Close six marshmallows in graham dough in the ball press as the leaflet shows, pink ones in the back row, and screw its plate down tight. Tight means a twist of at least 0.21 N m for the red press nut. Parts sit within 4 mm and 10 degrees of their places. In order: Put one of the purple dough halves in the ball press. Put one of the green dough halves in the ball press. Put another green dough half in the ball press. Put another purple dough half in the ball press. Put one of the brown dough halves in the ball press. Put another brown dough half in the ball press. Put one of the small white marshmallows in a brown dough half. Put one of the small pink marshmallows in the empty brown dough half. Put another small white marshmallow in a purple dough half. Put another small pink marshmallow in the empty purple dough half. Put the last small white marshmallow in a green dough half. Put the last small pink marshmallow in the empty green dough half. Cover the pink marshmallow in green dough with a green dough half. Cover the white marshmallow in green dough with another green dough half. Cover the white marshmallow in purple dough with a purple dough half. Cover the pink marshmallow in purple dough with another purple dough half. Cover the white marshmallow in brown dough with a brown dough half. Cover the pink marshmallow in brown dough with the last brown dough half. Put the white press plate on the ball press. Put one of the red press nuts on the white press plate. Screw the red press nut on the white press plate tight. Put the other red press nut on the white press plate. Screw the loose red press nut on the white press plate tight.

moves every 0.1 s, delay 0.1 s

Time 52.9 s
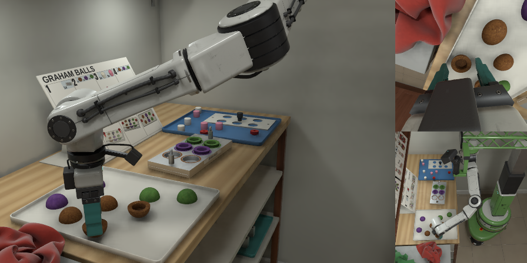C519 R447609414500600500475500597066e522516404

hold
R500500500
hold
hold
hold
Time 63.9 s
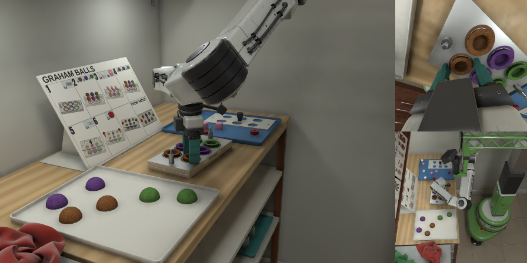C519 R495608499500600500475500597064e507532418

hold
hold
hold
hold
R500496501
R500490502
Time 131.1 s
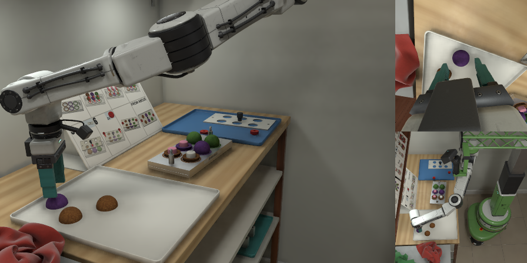C519 R416605446500600500492500600063e492520424

R500520501
R500515501500500500481
R500509500
hold
R500501500
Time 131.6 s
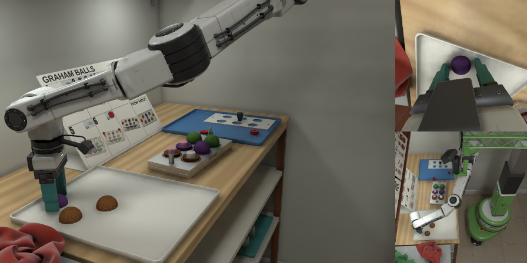C519 R416614446500600500492500600061e491525427

hold
hold
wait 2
R503494503
R507488507
R516484516e508488486
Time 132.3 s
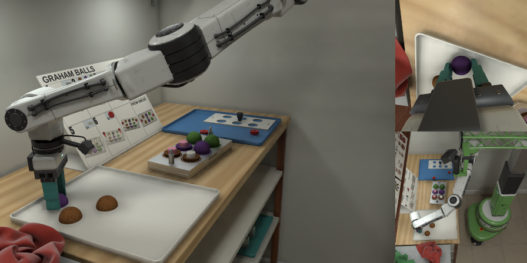C519 R416613446500600500492500600048e491525427

R525484527
R533484534500499499500
R537485538500498499500
R538487540500497499500e510495490
R538489541500496499500e506496494
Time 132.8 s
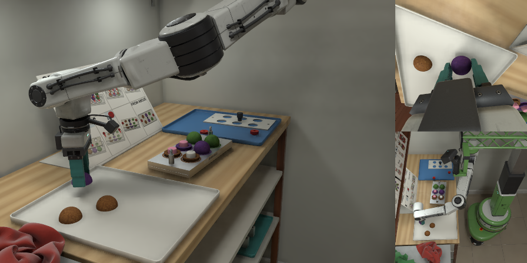C519 R430605460499600500490500600048e497520419

R538490541500495500500e505499496
R539490541500495500500e502502499
R539491541501496499500e499503502
R538492540501496499500
R538494541500495499500
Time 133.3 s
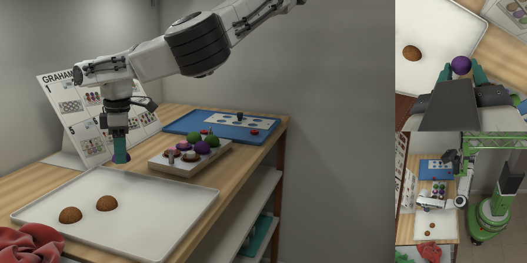C519 R451600481500600500482500598048e499520417

R539495541500495500500
R539496541500496500500e489511514
R538496541
R538499541500499499500
R538502540
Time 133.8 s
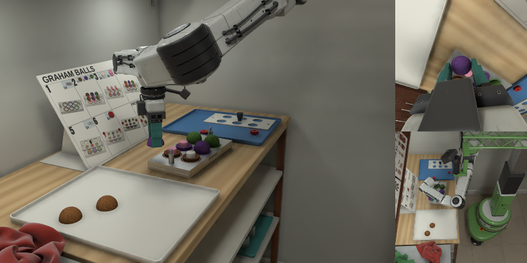C519 R471597503500600500475500597048e495526424

R536508537
R531513532e490521527
R520517521e496516518
R509518509e501511509
R502513502e503506502
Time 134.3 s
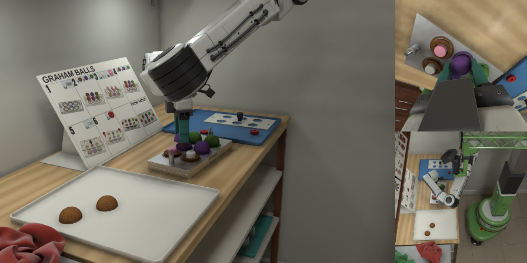C519 R488602520500600500475500597048e490536437

R500506501e501502500
R500501500
hold
hold
R500500500
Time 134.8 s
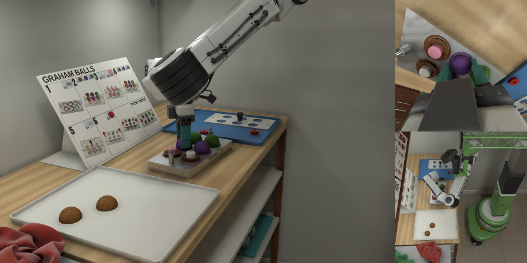C519 R489606520500600500475500597048e490538438

hold
R500500500500500500514
R500500500500500500510
hold
hold
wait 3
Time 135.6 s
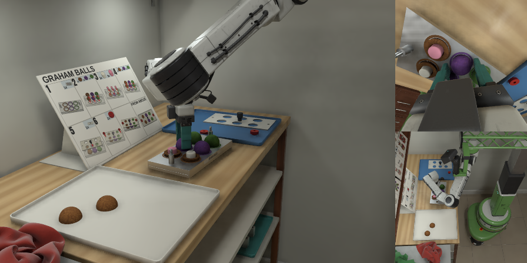C519 R489606520500600500475500597058e490538438

hold
R500496500
R500489500
R498481495
R494474487
R486474474
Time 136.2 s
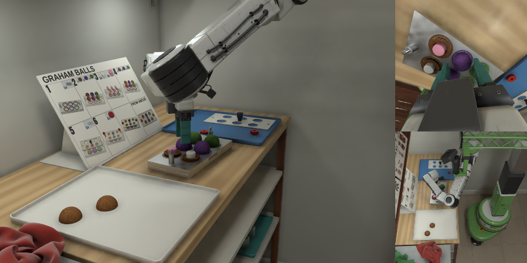C519 R488600519500600500475500597058e490536437

R480482462
R476491454500500500506e522474462
R475496451e525475464
R474498450e526478469
R474499451e526481473
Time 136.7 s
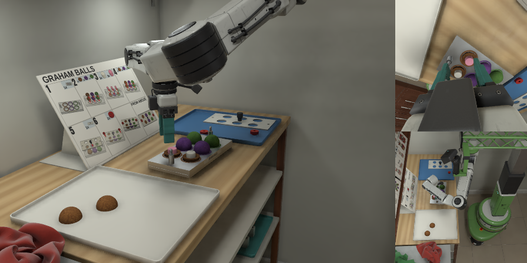C519 R476593497500600500475500597058e498524420

R474501451e524483477
R475502451e522486482
R475503451e520489485
R474504451e517490488
R474505452e514493491
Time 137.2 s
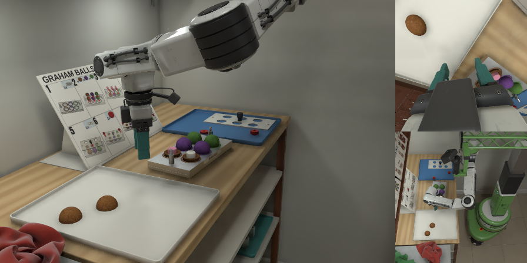C519 R462594471500600500475500597064e510516409

R475506452e512496493
R476508453e508499496
R477510456e505501498
R482511464e502503500
R488512476e501505501
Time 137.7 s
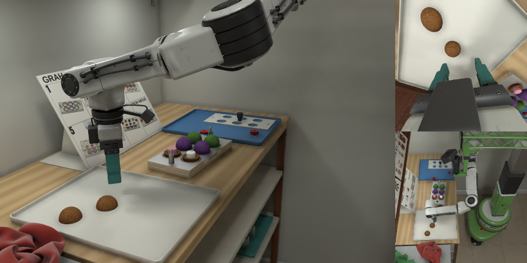C519 R449599447501600500475500597064e515514406

R493510488e499505502
R497506496
hold
R500501500
hold
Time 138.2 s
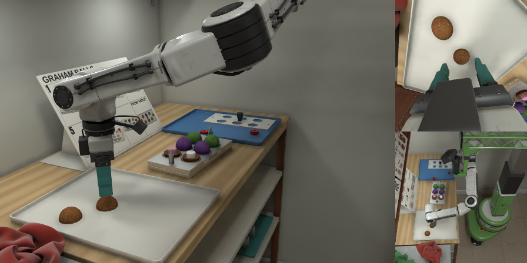C519 R446602442500600500475500597064e515516406

hold
hold
R500504501
R500509501
R500517501
R500521500
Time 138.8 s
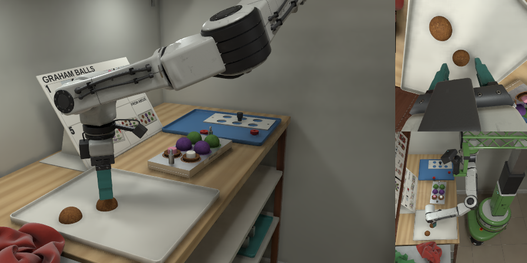C519 R446605443500600500475500597064e515517407

R500520500
R500515500500499500481
R500509500
R500504500
hold
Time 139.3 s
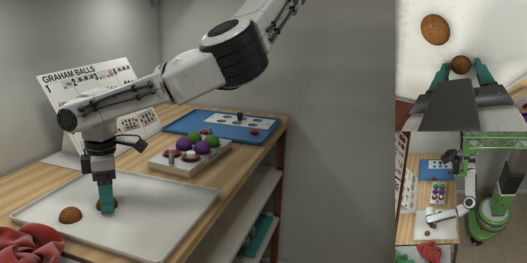C519 R446614443500600500474500597064e515523409

hold
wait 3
R500500500500500500495
hold
hold
R502494502
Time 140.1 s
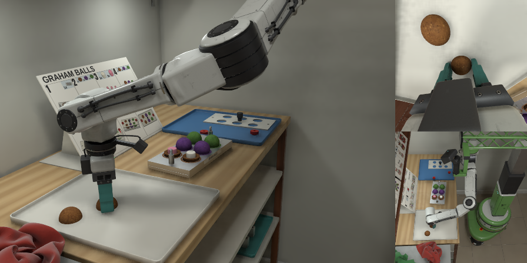C519 R446614443500600500474500597048e514523409

R505487505e502490495
R512481514e504487493
R521478525e506488493
R528477533e508489493
R532477537e506492495
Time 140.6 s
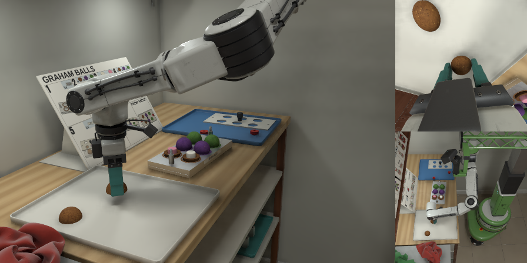C519 R453605450500600500474500597048e516519407

R533480540e502494497
R534482541
R535484542
R535486542
R536489542
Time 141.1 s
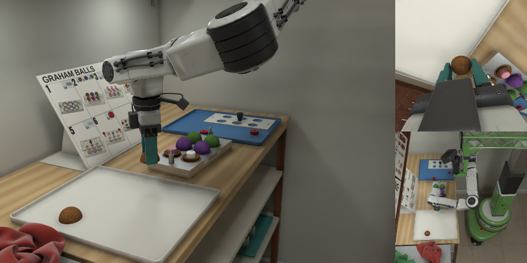C519 R471595471500600500474500597048e517516406

R536492542e486510510
R536497542e482515514
R535504541e481522519
R530516535
R523526528
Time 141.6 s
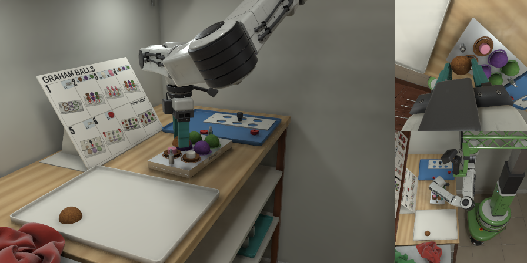C519 R490594493500600500474500597048e510524412

R513527516
R505522506
R501513501
R500506500
R500502500
